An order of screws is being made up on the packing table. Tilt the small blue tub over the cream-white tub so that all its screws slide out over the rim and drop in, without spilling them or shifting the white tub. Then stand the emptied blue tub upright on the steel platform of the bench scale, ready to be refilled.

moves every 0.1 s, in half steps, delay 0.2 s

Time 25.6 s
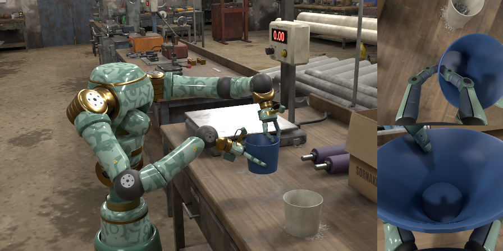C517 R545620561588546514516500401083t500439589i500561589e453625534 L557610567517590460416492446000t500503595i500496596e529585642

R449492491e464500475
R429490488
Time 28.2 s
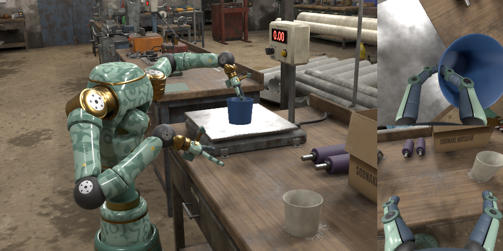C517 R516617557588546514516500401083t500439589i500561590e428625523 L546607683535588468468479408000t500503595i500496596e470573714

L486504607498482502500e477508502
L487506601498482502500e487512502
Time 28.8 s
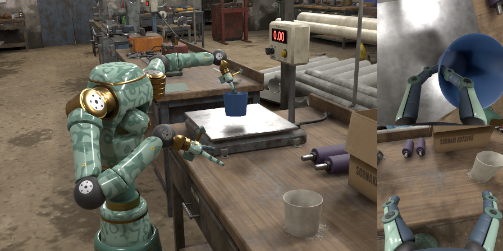C517 R516617557588546514516500401083t500439589i500561590e428625523 L542610715539588473487476404000t500503595i500496596e464575714

L495514528
L496506511
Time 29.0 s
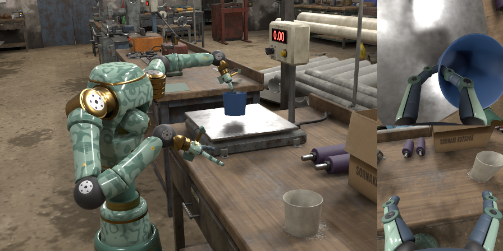C517 R516617557588546514516500401083t500439589i500561590e428625523 L542612721540588473489475404000t500503595i500496596e464576714

hold
hold
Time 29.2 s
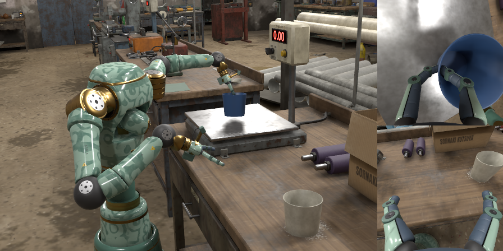C517 R516617557588546514516500401083t500439589i500561590e428625523 L542613722540588473489475404000t500503595i500496596e465576714

hold
hold
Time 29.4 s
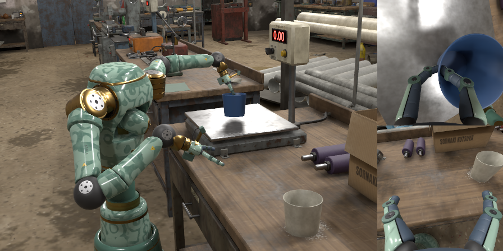C517 R516617557588546514516500401083t500439589i500561590e428625523 L542613722540588473489476404000t500503595i500496596e465576714

hold
L496496497
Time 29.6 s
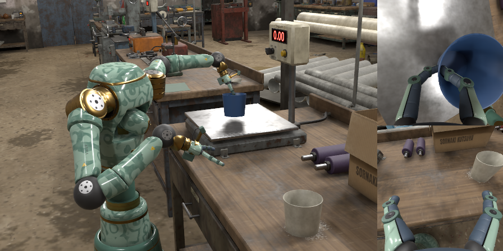C517 R516617557588546514516500401083t500439589i500561590e428625523 L542613722540588473489476404000t500503595i500496596e465576714

hold
hold
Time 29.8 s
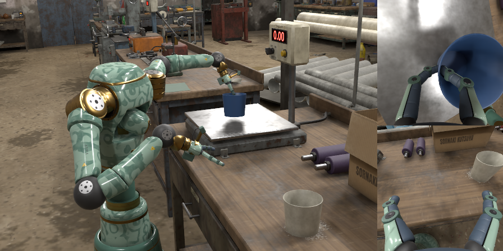C517 R516617557588546514516500401083t500439589i500561590e428625523 L542613722540588473489476404000t500503595i500496596e465576714

hold
L498500500
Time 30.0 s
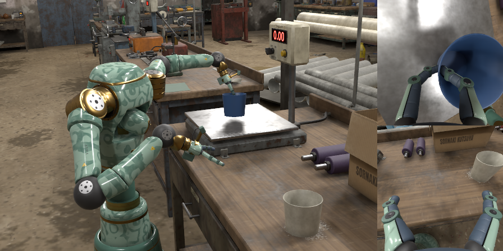C517 R516617557588546514516500401083t500439589i500561590e428625523 L542613722540588473489476404000t500503595i500496596e465576714

L498506498
L498508498
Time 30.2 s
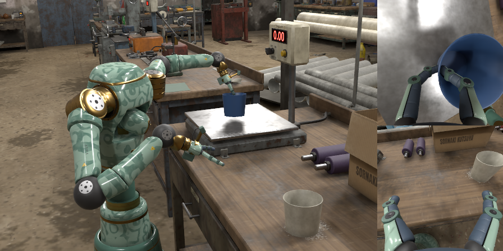C517 R516617557588546514516500401083t500439589i500561590e428625523 L542613722540588473489476404000t500503595i500496596e465576714

L496510499
L496510499
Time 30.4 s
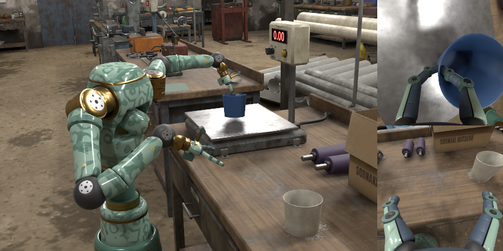C517 R516617557588546514516500401083t500439589i500561590e428625523 L542614722540588473489476404000t500503595i500496596e465576714

L496508499
L498508500
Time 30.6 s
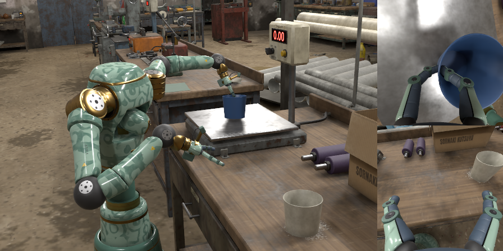C517 R516617557588546514516500401083t500439589i500561590e428625523 L542616722540588473489476404000t500503595i500496596e465576714

L498510500
L498512500
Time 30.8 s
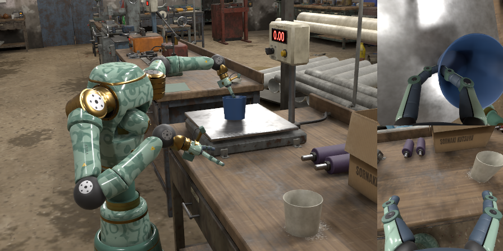C517 R516617557588546514516500401083t500439589i500561590e428625523 L542617722540588473489476404000t500503595i500496596e465577714

L498496500
Lt500479485
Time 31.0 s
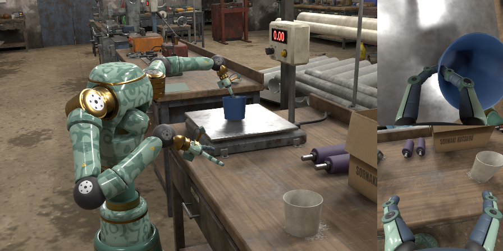C517 R515617556588546514516500401083t500439589i500561590e428625523 L542617722540588473489476404000t500503595i500496595e465577714

hold
hold
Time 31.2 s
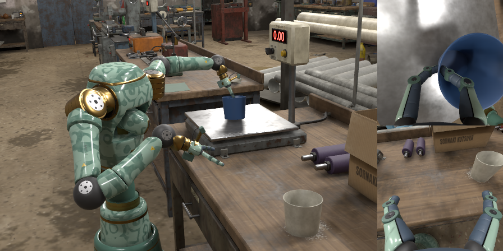C517 R516617557588546514516500401083t500439589i500561590e428625523 L542616722540588473489476404000t500503595i500496596e465576714

hold
hold
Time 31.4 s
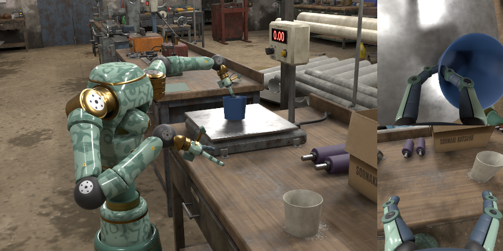C517 R516617557588546514516500401083t500439589i500561590e428625523 L542616722540588473489476404000t500504595i500496596e465576714

Lt500487492i500520487
Lt500499499i500502499
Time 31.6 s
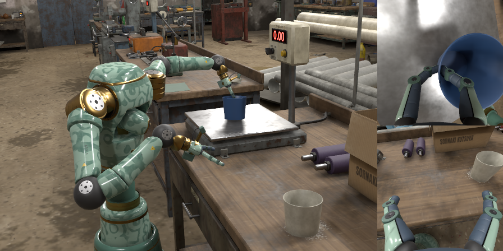C517 R516617557588546514516500401083t500439589i500561590e428625523 L542616722540588473489476404000t500504595i500496596e465576714

Lt500502500i500498500
Lt500503500i500496500
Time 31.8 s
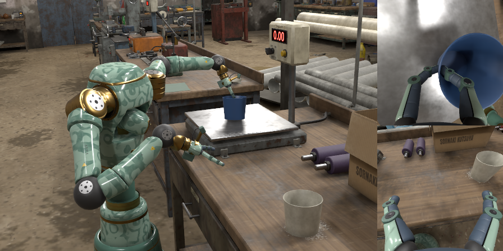C517 R516617557588546514516500401083t500439589i500561590e428625523 L542616722540588473489476404000t500505596i500496596e465576714

Lt500509500i500491500
Lt500511500i500489500
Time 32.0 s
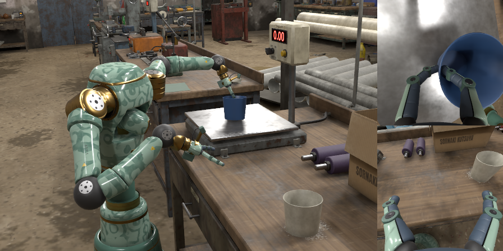C517 R516617557588546514516500401083t500439589i500561590e428625523 L542617722540588473489475404002t500507596i500494596e465576714

L496498497t500508501i500492501
hold
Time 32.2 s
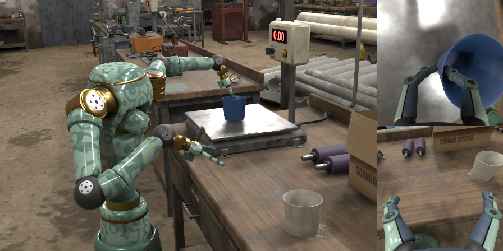C517 R516617557588546514516500401083t500439589i500561590e428625523 L542617722540588473489475404014t500513596i500488596e465577714

L496490501
L491472503
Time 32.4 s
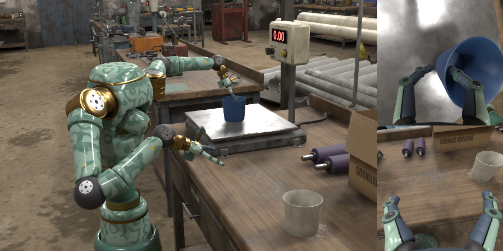C517 R516617557588546514516500401083t500439589i500561590e428625523 L542617722540588473489475404021t500517597i500484597e465576714

L485452507
L471438517
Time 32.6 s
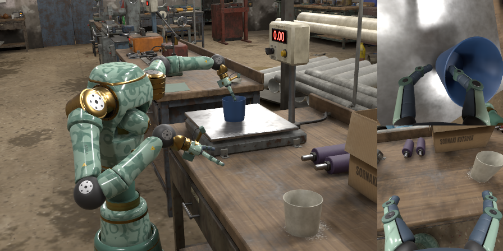C517 R516617557588546514516500401083t500439589i500561590e428625523 L542614722540588473489475404022t500517597i500484597e464576714

L459432525
L448436532
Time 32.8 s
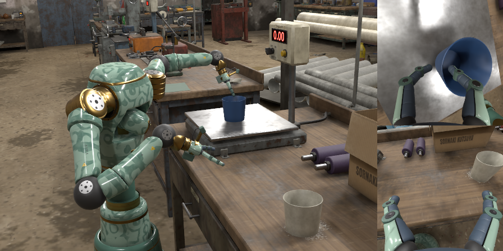C517 R516617557588546514516500401083t500439589i500561590e428625523 L539608724540588473489475404022t500517597i500484597e462574714

L443444535
L446456533
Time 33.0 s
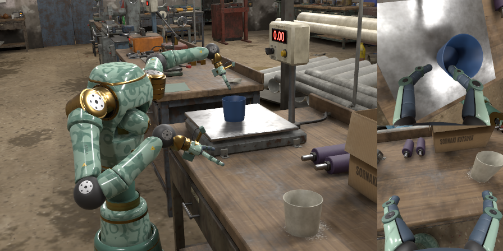C517 R516617557588546514516500401083t500439589i500561590e428625523 L534601727540588473489476404022t500517597i500484597e459572714

L459470525
L480484511
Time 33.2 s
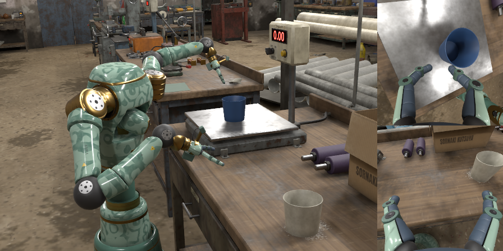C517 R516617557588546514516500401083t500439589i500561590e428625523 L528596731540588473489476404022t500517597i500484597e456571714

hold
hold
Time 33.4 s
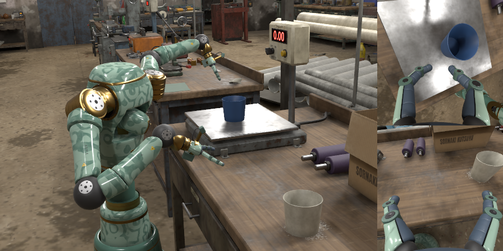C517 R516617557588546514516500401083t500439589i500561590e428625523 L526595733540588473489476404022t500517597i500484597e455570713

hold
hold
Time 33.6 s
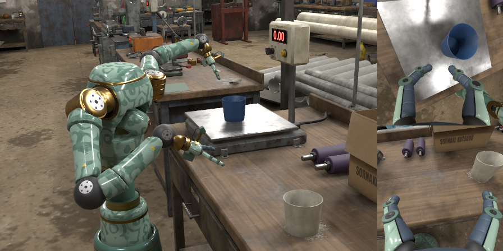C517 R516617557588546514516500401083t500439589i500561590e428625523 L526595733540588473489476404022t500517597i500484597e455570713

hold
hold
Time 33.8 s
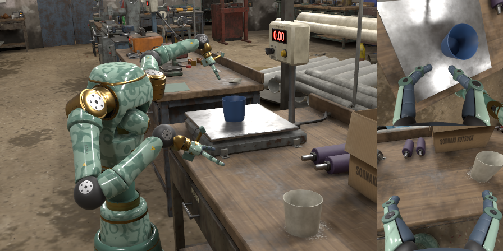C517 R516617557588546514516500401083t500439589i500561590e428625523 L526595733540588473489476404022t500517597i500484597e455570713

hold
hold
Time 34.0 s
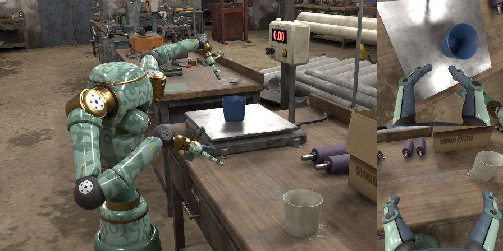C517 R516617557588546514516500401083t500439589i500561590e428625523 L526595733540588473489476404022t500517597i500484597e455570713

hold
hold
